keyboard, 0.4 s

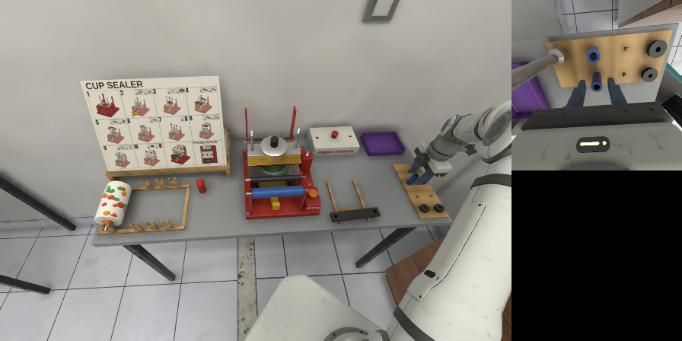R 568 681 480, 0 100 1, 6 1 -100, 40. Base. Head 36 53. Camera 736, 0 80 60, 100 0 0

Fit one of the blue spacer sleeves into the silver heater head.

> f3 x32
